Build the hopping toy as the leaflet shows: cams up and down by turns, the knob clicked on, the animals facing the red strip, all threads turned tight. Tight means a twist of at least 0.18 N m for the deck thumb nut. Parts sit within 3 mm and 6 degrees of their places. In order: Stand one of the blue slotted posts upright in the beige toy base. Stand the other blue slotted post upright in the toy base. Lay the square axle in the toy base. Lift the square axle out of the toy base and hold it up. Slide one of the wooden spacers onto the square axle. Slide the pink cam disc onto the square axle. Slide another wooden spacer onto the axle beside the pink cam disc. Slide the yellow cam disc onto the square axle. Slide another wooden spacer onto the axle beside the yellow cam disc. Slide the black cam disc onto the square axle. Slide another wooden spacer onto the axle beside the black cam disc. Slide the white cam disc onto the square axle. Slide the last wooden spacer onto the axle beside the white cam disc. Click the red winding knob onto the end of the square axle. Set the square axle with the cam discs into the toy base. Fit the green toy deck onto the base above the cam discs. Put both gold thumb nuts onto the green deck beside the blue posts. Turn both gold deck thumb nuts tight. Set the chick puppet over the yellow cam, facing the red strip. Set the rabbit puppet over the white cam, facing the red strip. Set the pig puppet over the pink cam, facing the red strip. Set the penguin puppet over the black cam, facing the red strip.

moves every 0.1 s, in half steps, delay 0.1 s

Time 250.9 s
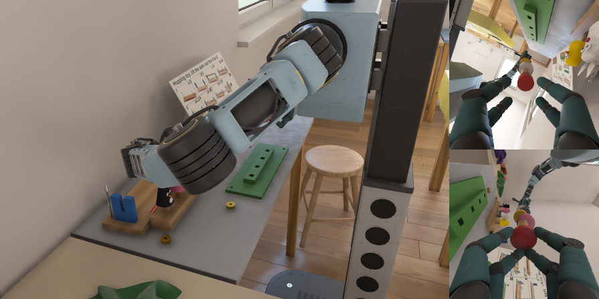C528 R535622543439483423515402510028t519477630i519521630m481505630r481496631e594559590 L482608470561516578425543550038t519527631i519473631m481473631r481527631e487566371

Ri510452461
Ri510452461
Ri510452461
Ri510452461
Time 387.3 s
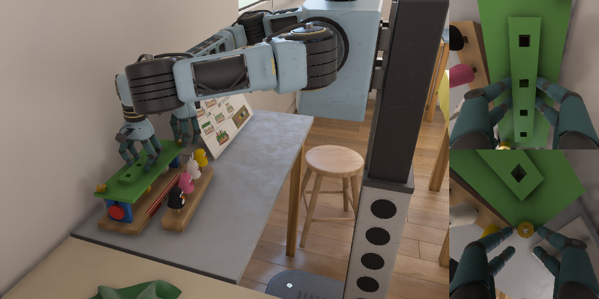C528 R464627509500600501451500587036t519476631i519528632m481524631r481476631e519555559 L437627474500600500405500531028t519522630i519477630m481477630r481522630e467551407

Ri500496499
Rt500499500i500495499
hold
Ri500494499
hold
R498500499i500494499
R496500499498502500500t500505500i500493499m500494500r500506500
R496500501t500504500m500495499r500506499
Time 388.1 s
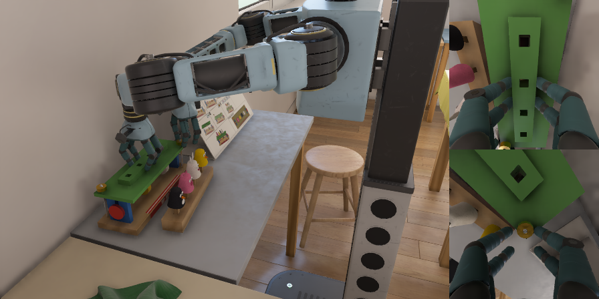C528 R464627509500600501451500587031t519475631i519523631m481524631r481476631e519555558 L437627474500600500405500532028t519522630i519477630m481477630r481522630e467551407

Rt500514496i500479492m500477492r500523492
Rt500525488i500462478m500462478r500538477
Rt500531480i500454463m500457465r500543464
Rt500530482i500455464m500469474r500531474
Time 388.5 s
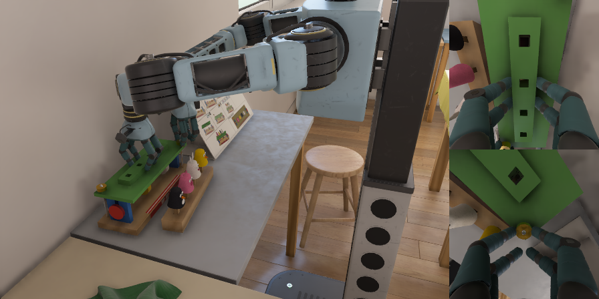C528 R464627509500600500452500588019t519482629i519517630m481506625r481495625e519555559 L437627474500600500405500532028t519522630i519477630m481477630r481522630e467551407

Rt499532481i500452461m500467472r500533472
hold
hold
hold
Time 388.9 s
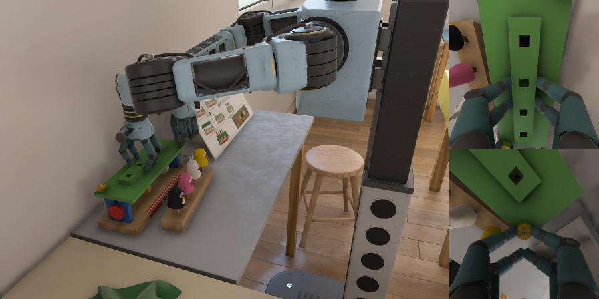C528 R464627509500600500452500588018t519483628i519517630m481505625r481496625e519555559 L437627474500600500405500532028t519522630i519477630m481477630r481522630e467551407

R500498498500504500500
R502498493500534500500
R503498489500570500500
R502498483498596499500
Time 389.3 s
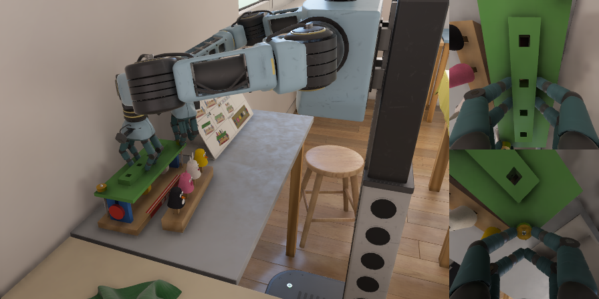C528 R464627509500600500458500591017t518483628i519517630m481505625r481496625e519555558 L437627474500600500405500531028t519522630i519477630m481477630r481522630e467551407

R502498483498600499500
R501498487498572500500
hold
R500500498500512500500
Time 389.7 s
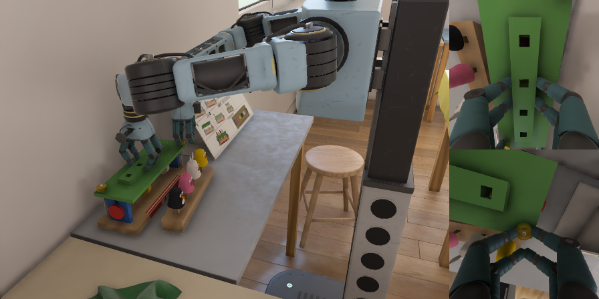C528 R464627506500600500510500599017t517484628i519516630m481505625r481496625e518556557 L437627474500600500405500532028t519522630i519477630m481477630r481522630e467551407

hold
hold
hold
hold
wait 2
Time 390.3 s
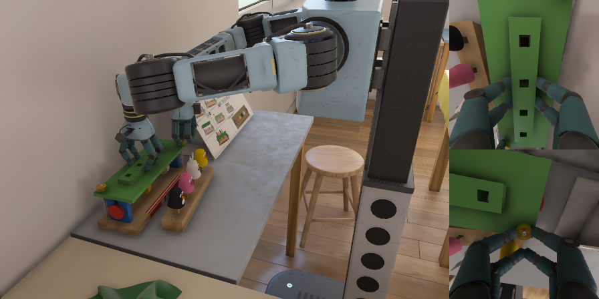C528 R464627506500600500514500599017t517483628i519516630m481505625r481496625e518556557 L437627474500600500405500532028t519522630i519477630m481477630r481522630e467551407

Rt502531482i499453461
Rt502526487i499459471m500472479r500528479
Rt501511496i499482492m500488493r500512493
Rt499499500i500501500m500501500r500499500
Rt499497500i500503500m500503500r500497500
Rt500496500i500503500m500503500r500497500
Rt500498500
hold
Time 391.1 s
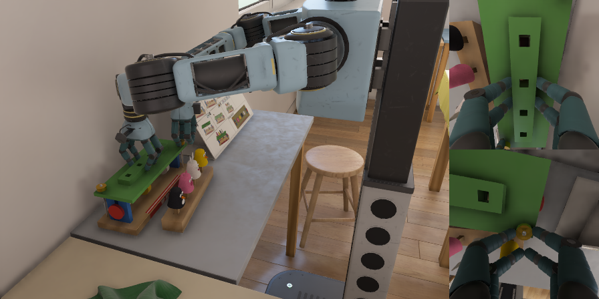C528 R464627506500600500515500599025t517479629i519520630m481508626r481492626e518556557 L437627474500600500405500532028t519522630i519477630m481477630r481522630e467551407

Ri500502500m500507502r500493502
Rt501499502i500503501m500511504r500489504
Rt502498502i500503501m500512504r500488504
Rt502497501m500509503r500490503
Rt501498501m500506502r500493502
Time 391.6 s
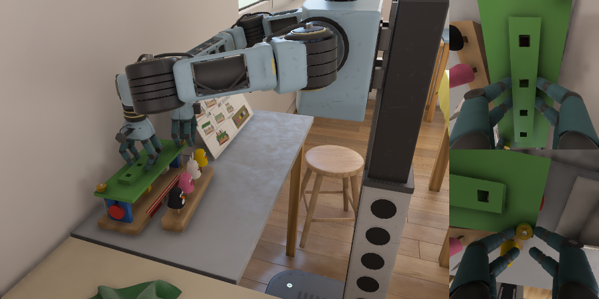C528 R464627506500600500515500599029t517478630i519523631m481518629r481483629e518556557 L437627474500600500405500532028t519522630i519477630m481477630r481522630e467551407

Ri500501500
Rm500502501
Rt500499500
Rm500501500
hold
R498502499t500499500
hold
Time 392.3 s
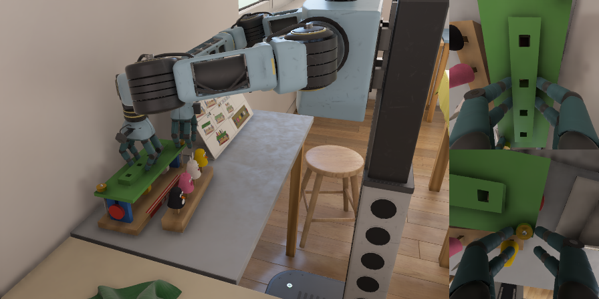C528 R464627506500600500515500599032t518476631i519524631m481524631r481476631e518556557 L437627474500600500405500532028t519522630i519477630m481477630r481522630e467551407

hold
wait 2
R502502500t500505500i500495500m500495500r500505500
R502502500500502500500t500503499i500495499m500495499r500505499
Rt500515495i500477491m500477491r500523491
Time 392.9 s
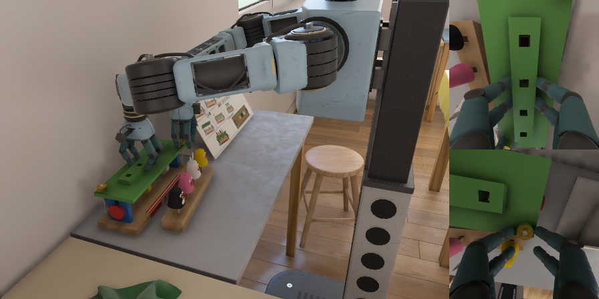C528 R464627506500600500515500599028t518478631i519522631m481522631r481478631e518556557 L437627474500600500405500532028t519522630i519477630m481477630r481522630e467551407

Rt500528487i500460477m500460477r500540477
Rt500533480i500453463m500456465r500544465
Rt500531481m500468473r500532473
Rt500532480i500452461m500467472r500533472
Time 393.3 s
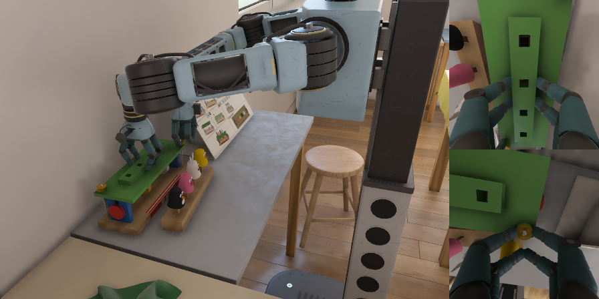C528 R464628506500600500516500599018t518484629i519518630m481505625r481495625e518556557 L437627474500600500405500532028t519522630i519477630m481477630r481522630e467551407

hold
Rt501532481
hold
R500500498498506500500
R496500493498548500500
R494500485498594500500
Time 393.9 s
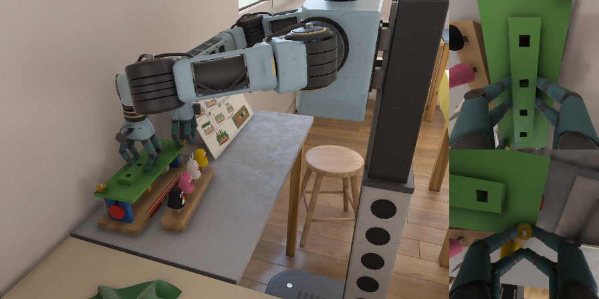C528 R464628506500600500517500599018t519484629i519518630m481505625r481496625e518556557 L437627474500600500405500532028t519522630i519477630m481477630r481522630e467551407

R489500482498628500500
R485500483500632498500
R489500488498596499500
R497500488498552500500t499530482i500451459
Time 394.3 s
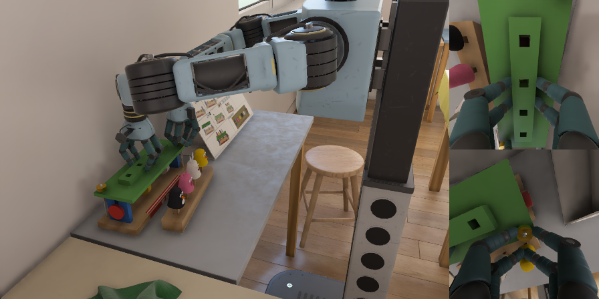C528 R462628504500600501572499569017t519485628i519519630m481505625r481496625e517557554 L437627474500600500405500532028t519522630i519477630m481477630r481522630e467551407

hold
Rt499525484i500453461m500466471r500534471 Lr500453465
Rt499524485i500454463m500467473r500533472
Rt499523486i500455464m500468474r500533473
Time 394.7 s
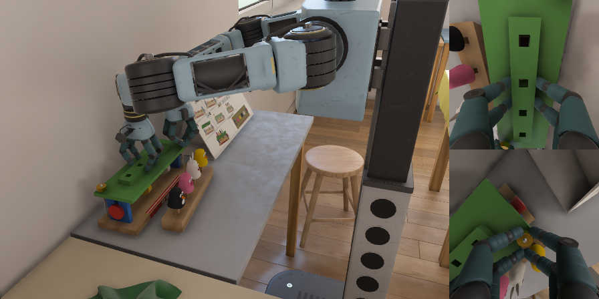C528 R461628505500600501586499550007t520492626i519515630m481505625r481496625e517558553 L437627474501600500405501533028t519521630i519477630m481476630r481521630e467551406

Rt498520488i500456467m500469476r500531476
R506500484t498518489i500458469m500471478r500529478
Rt498516491i500460472m500473480r500527480
Rt498515493i500462475m500475483r500525483
Rt498514493i500463476m500476484r500524484
Rt499508496i500478489m500486492r500514492
Rt500502499i500498499m500499499r500501499
Rt500499499i500502500m500502500r500498500
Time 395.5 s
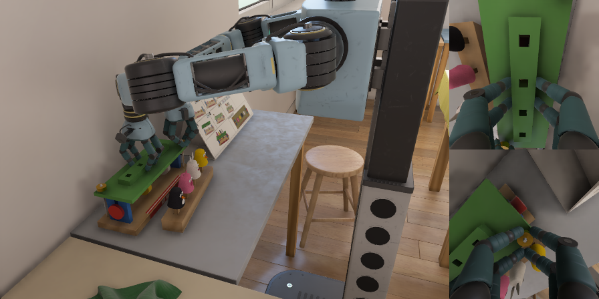C528 R461628505500600501586500550008t520492627i519516631m481506626r481495626e517558554 L438627474501600500406501533028t519521630i519477630m481476630r481521630e467551406

Rt500497500i500504500m500503500r500497500
R505502488498498499500t499491501i500508500m500509501r500490501
Rt499487503i500507500m500512503r500487503
Rt499486503i500506500m500512503r500487503
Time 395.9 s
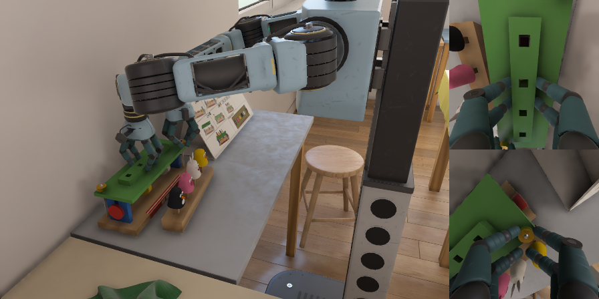C528 R462627503500600500586500551022t521485628i519523631m481512627r481488627e517558553 L438627474500600500405500533028t519522630i519477630m481477630r481521630e467551406

Rt498491503i500503500m500509503r500491503
Rt499498501i500499500m500506502r500494502
Rt499500501m500504501
hold
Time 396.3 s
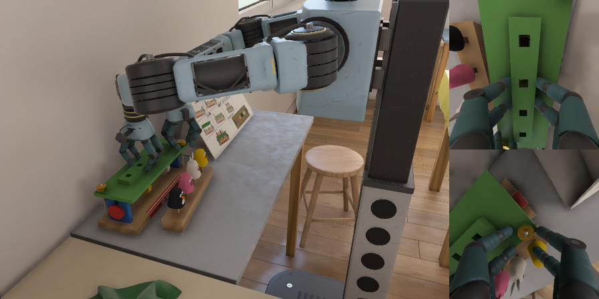C528 R462627502500600500586500551034t519475631i519525631m481523631r481477631e517558553 L437627474500600500405500532028t519522630i519477630m481477630r481521630e467551407

Rr500498500
hold
Rt499501500r500499500
R500496500 L500514498
R500484500 L500508498
R500470500 L501502498
R500462500t501500500 L505498495500496502500
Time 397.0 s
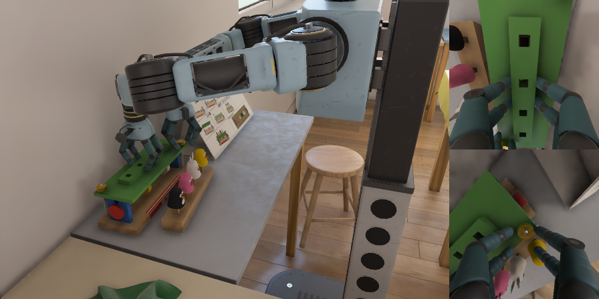C528 R462626502500600500586500551033t518476631i519525631m481524631r481476631e517558554 L437627474501600500405500532028t519522630i519477630m481477630r481521630e467551407

R502466500t501491500i500508500m500509500r500491500 L507496494500494502500
R504478499 L511496493500492502500
Rt500493500i500507500 L511496493t500479491i500531485m500532485r500469485
L509496494499494502500t500498499i500503499m500503499r500497499
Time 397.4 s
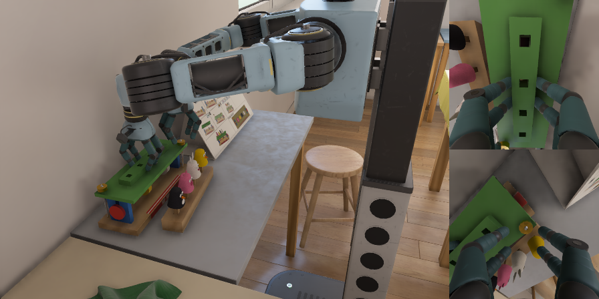C528 R462621503500600500586500551046t519468631i519530631m481530631r481469631e517555555 L438627473500600500405500530028t519522630i519477630m481477630r481521630e467550405

Lt500502500i500498500m500498500r500502500
Lt500503500i500496500m500496500r500503500
L504496499500498500500t500506500i500492500m500492500r500508500
Lt500508500i500492500m500492500r500509500
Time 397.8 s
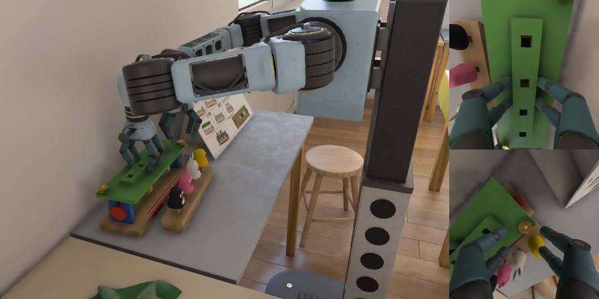C528 R462621503500600500586500551049t519467631i519532631m481532631r481467631e517555555 L438627473499600500404500528036t519526630i519474630m481473630r481526631e467550405

Lt500507501i500494501m500495501
Lt500503501r500503501
hold
hold
hold
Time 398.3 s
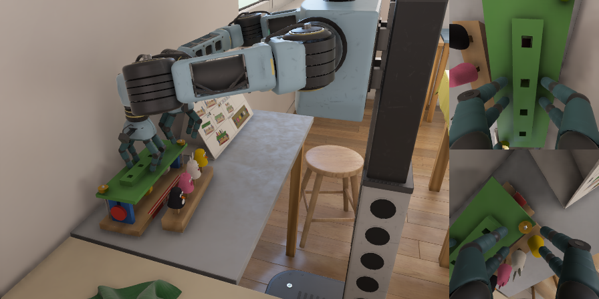C528 R462621502500600500586500551049t519467631i519532631m481532631r481467631e517555555 L439627473500600500404500528050t519533631i519467631m481467631r481533631e467550405

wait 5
L502496501
L502486500
R497498497500504500500 L498474492500492500500t500495500i500505500m500505500r500495500
R489498488500516500500 L489460474500474500500
R475500475500534500500 L469454452500444500500t500495500i500505500m500505500r500494500
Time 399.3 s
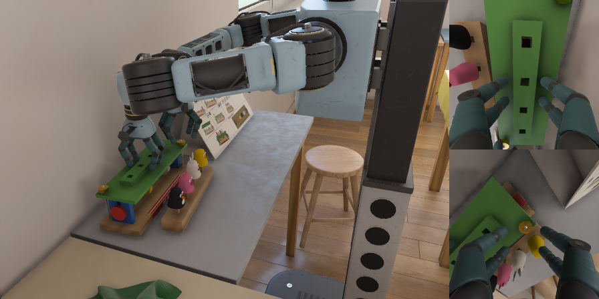C528 R462621502500600500586500551049t519467631i519532631m481532631r481467631e517555554 L438625472500600500404500527048t519532631i519468631m481468631r481532631e467549404

R457500461500556500500 L440460426500410500500i500505499m500505499r500494499
R444500448500572500500 L415478410500386500500t500487497i500521494m500521494r500479494
R436500442500582500500 L400498406500374500500t500495499i500508498m500508498r500492498
R438502441500582502500 L408514414500384500500t500502501i500497501m500497501r500504501e504504491
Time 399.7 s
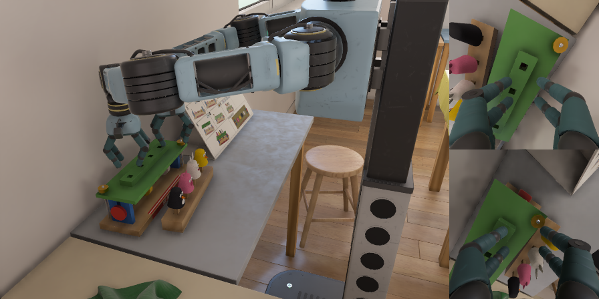C528 R455621497501600500597499524049t519467631i519533631m481532631r481467631e513555545 L429618461500600500402500480031t519524630i519477630m481477630r481522630e468547397

R444508448500578502500 L435524432500408500500
R459516461500562502500 L465528453498438500500
R478526477 L488526476t500501500
R492528492500516502500 L498524490499488502500
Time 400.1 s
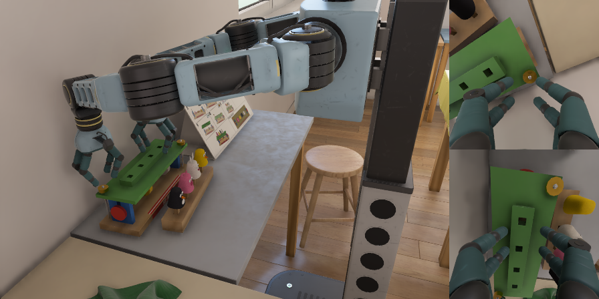C528 R444622487501600500598499478049t519467631i519533631m481532631r481467631e510556524 L416622448501600500430501428034t519526631i519475631m481476631r481525631e469548395

R500526500 L502524500m500499500
R502518501 L504520501
R504510501 L504512501
hold
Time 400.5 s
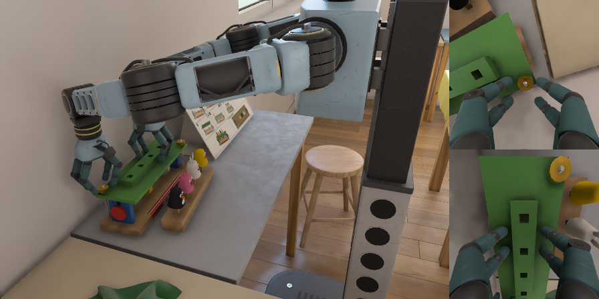C528 R443627486501600500596499471049t519467631i519533631m481532631r481467631e511558517 L416627447500600500434500425035t519526631i519474631m481474631r481526631e469550396

L502500501
hold
hold
L496500501500488500500t500499500i500501500m500501500r500499500
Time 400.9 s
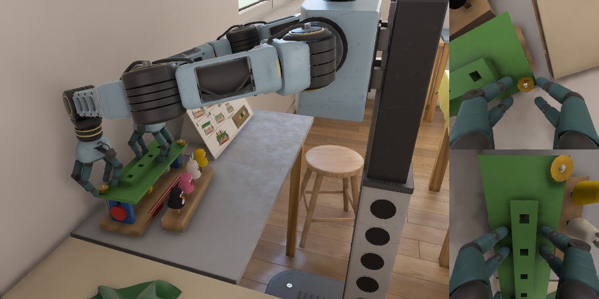C528 R442627486500600501596500471049t519467631i519533631m481532631r481467631e511558517 L416627447500600500434500425035t519526631i519474631m481474631r481526631e469550396

Rt500506500i500494500m500494500r500506500 L490500501500480500500
Rt500512500i500488500m500488500r500512500 L492500502500482500500
hold
Rt500507499i500488498m500489498r500511498
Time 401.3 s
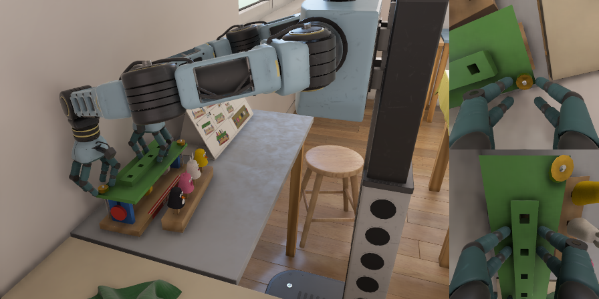C528 R442627486500600501596500471036t519474631i519526631m481526631r481473631e511558517 L414627447500600500441500419034t519525631i519475631m481475631r481525631e469550397

Rt500520492i500468486m500469486r500531486
Rt500532483i500453470m500453470r500547470
Rt500535480i500451464m500451464r500549464 Li500500501
R504506501
R506510500t500533481r500548465
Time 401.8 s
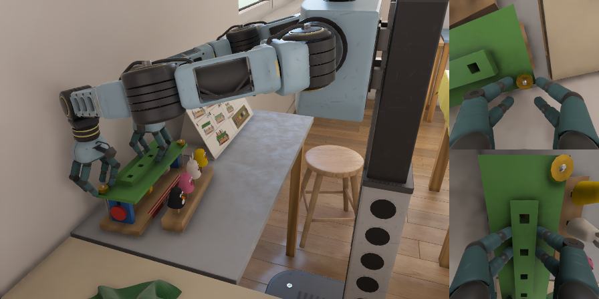C528 R442627486501600500596499471029t519478630i519523630m481522630r481477630e511558517 L414627447500600500441500419033t519525631i519475631m481475631r481525631e469550397

R506516500 L502500500
R506520500t500533482 Li500499500
hold
hold
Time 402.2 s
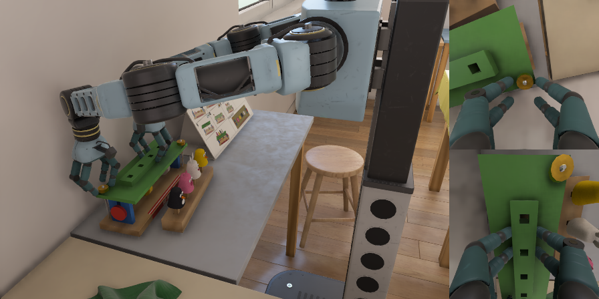C528 R442627486501600500596500471029t519478630i519523630m481522630r481477630e511558516 L415627447500600500441500419033t519525631i519476631m481475631r481525631e469550397

R504520501
hold
hold
hold
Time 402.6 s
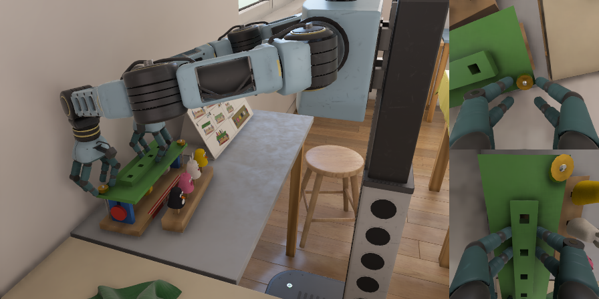C528 R442627486501600500596499471029t519478630i519523630m481522630r481477630e511558515 L415627447500600500441500419033t519525631i519475631m481475631r481525631e469551397

Li500499500
hold
L499500502
L496502501
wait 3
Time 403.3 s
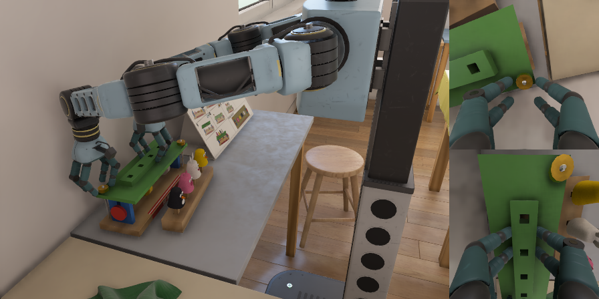C528 R442627486500600500596500471029t519478630i519523630m481522630r481477630e511558515 L414627447500600500441500419034t519525631i519474631m481475631r481525631e468551398

hold
L499502502500498500500t500494500i500506500m500506500r500494500
Lt500495499i500505499m500505499r500494499
Lt500484495i500524491m500524491r500476491
Lt500473486i500542476m500540476r500460476
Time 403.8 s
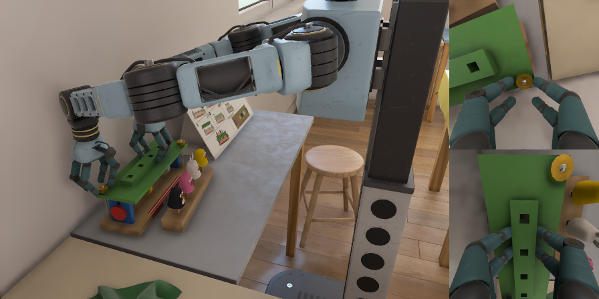C528 R442627486501600500596499471029t519478630i519523630m481522630r481477630e511558514 L414627447500600500442500418026t519520630i519478631m481480630r481520631e468551398

Lt500467480i500547464m500545464r500455464
Lt500468480m500533472r500467472
Lt500467480i500546463r500467472
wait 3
L500500502500506500500
L503500505500542500500
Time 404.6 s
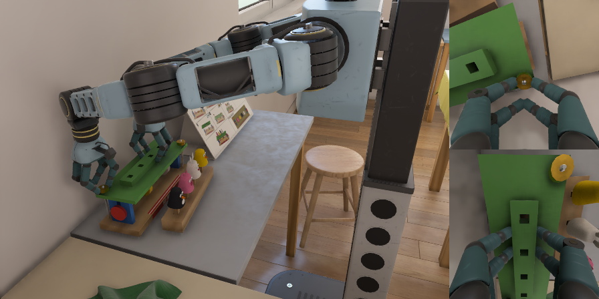C528 R442627486501600500596499471029t519478630i519523630m481522630r481477630e511558515 L414627447500600500442500419017t518516629i519483629m481495625r481504625e468551398

L511500510500582500500
L515500511498612500500
L517500510500616500500
L512500507500584500500
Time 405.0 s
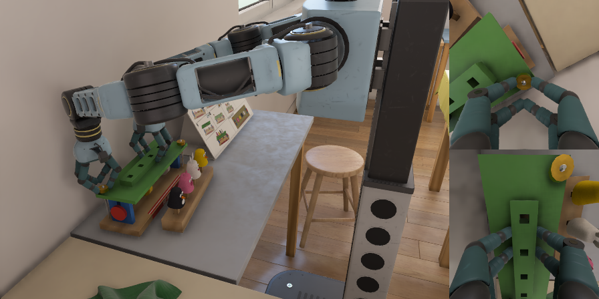C528 R442627486501600500596499471029t519478630i519523630m481522630r481477630e511558515 L415627448500600500415500447017t520516629i519483629m481495625r481504625e469551398

L507500502500544500500
hold
hold
L500500500500504500500
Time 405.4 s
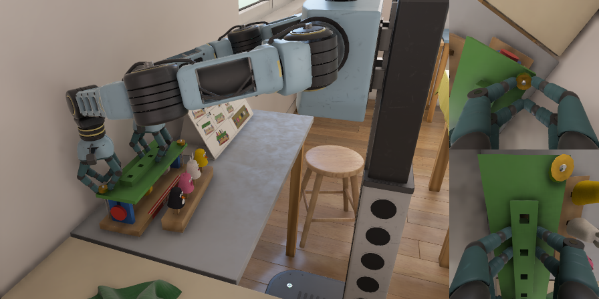C528 R442627486501600500596499471029t519478630i519523630m481522630r481477630e511558515 L417627449500600500402500480017t521516629i519483629m481495625r481504625e469551397

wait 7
Lt498473486i501540473m500528479r500472479
Lt499489496i501518493m500512494r500488494
Lt500501500i500499500m500499500r500501500
Lt500503500i500497500m500497500r500503500
Lt500504500i500497500m500497500r500503500
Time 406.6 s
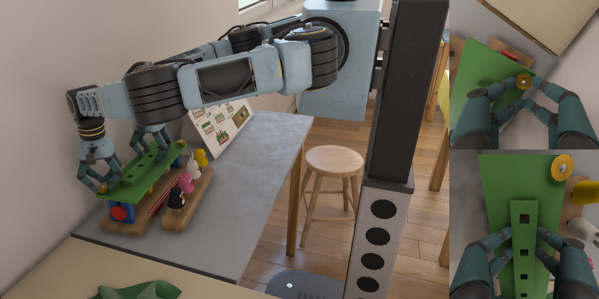C528 R442627486501600500596499471029t519478630i519523630m481522630r481477630e511558515 L417627449500600500402500481021t521518629i519481630m481493626r481506626e469551397

hold
Lt500501500i500499500
Lt500499500i500499500r500501500
hold
Li500499500
hold
Li500499500
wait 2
R504516501 L500488502t499503500i500495500m500491502r500509502
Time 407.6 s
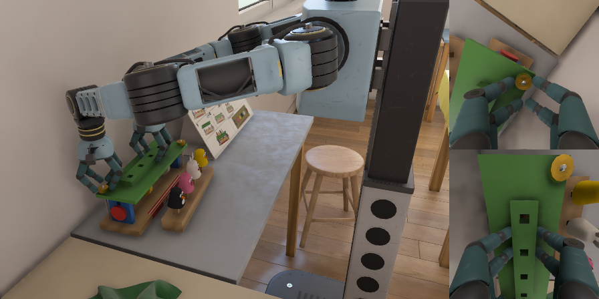C528 R442627486501600500596499471029t519478630i519523630m481522630r481477630e511558515 L417627449500600500402500482025t521520629i519478630m481491626r481509626e469551397

R504510501 L502472501t499504501i500493501m500487504r500513504
R504504501 L512458497t499505501i500497501m500487504r500513504
R504500501t500526488i500460477m500460477r500540477 L523450492t499503501m500491503r500510503
R506498500t500509497i500485495m500485495r500515495 L530452488t499502501i500501501m500494502
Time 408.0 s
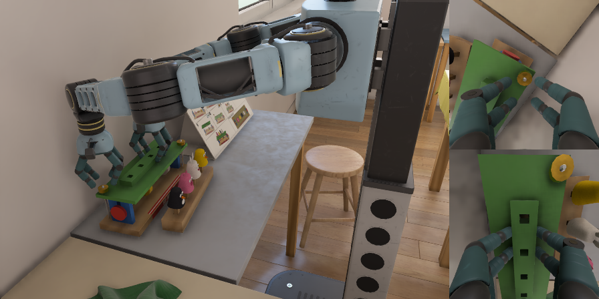C528 R442627486501600500596499471029t519478630i519523630m481522630r481477630e511558516 L418623448500600500402500482034t520524630i519473630m481479629r481521630e469549395

Rt500499500i500501500m500501500r500499500 L532458488t499503501i500498501m500494501r500506501
Rt500497500i500503500m500503500r500497500 L525458492
Rt500496500i500505500m500505500r500495500 L514450497t500502500
Rt500491500i500509500m500510500r500491500e499500496 L506422500e501466496
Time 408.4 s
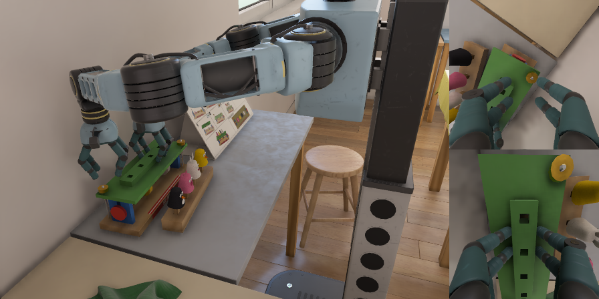C528 R442627486501600500596499471035t519475630i519526630m481525630r481474630e511558517 L422615447500600500402500482038t519527631i519472631m481473631r481527631e471546389

R505500503t500491501r500491501 L504396501
Rt500494501i500505501m500506501 L504376501
Rt500498501r500494501 L506372500
L520388497500498500500
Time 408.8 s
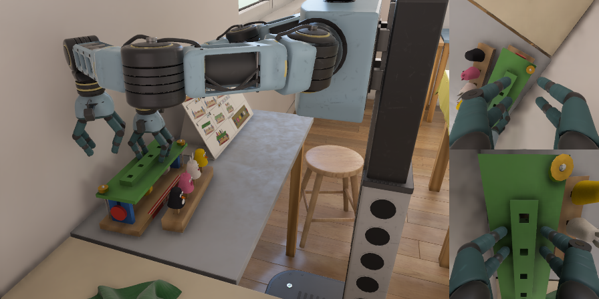C528 R443627486501600500596499471051t519466631i519533631m481534631r481467631e511558517 L423597446500600500402500482039t519528631i519472631m481472631r481528631e472539387

R505498503 L542414494500496500500
R505492505i500501500 L579452501500494500500
R509480510 L611482515500490502500
R518462522r500501500 L629506536500488502500
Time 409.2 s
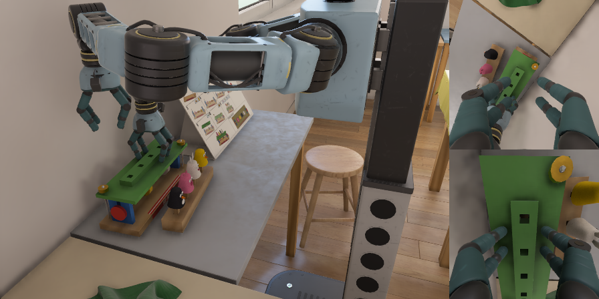C528 R442627486501600500596499471052t519466631i519534631m481534631r481464631e511557518 L431583446499600501402499479039t519528631i519472631m481472631r481528631e474534383

R530448538r500502500 L632520556500488502500
R549442562498510500500 L622534574500488500500e487498524
R568446582498522500500 L610548586500488500500e476500545
R585452600498534500500r500501500 L597562591500488500500e469508564
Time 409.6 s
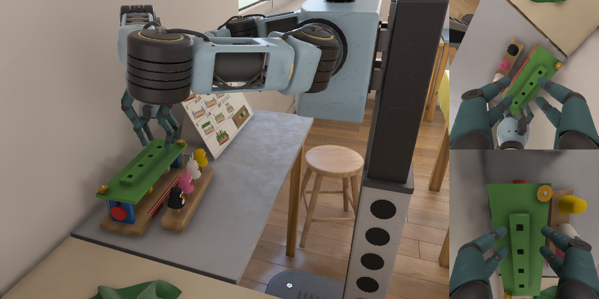C528 R448618493500600500595500468052t519466631i519534631m481534631r481465631e510554533 L452587456496600501404497472039t519528631i519472631m481472631r481528631e475534381

R597458608500542498500 L586574596502488500500e466514577
R603460612500548498500 L576584596502488501500
R604460612499548496500 L566592597502488501500
R603460612499548496500 L555598595502488501500
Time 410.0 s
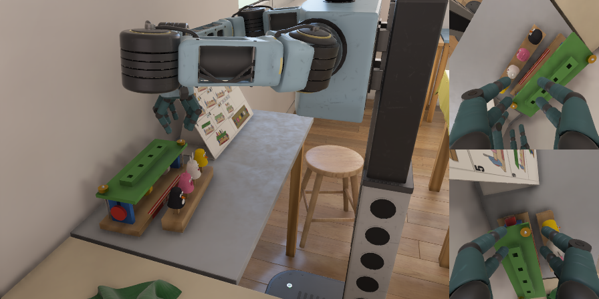C528 R464611512499600500584501445052t519466631i519534631m481534631r481465631e519551560 L466600472495600500407496465039t519528631i519472631m481472631r481528631e469536394

R597464608499546496500 L549604595504488501500
R580470589500538498500 L542606593505486503500
R559478563501528498500 L538602585505488503500
R535488534501516496500 L527582559
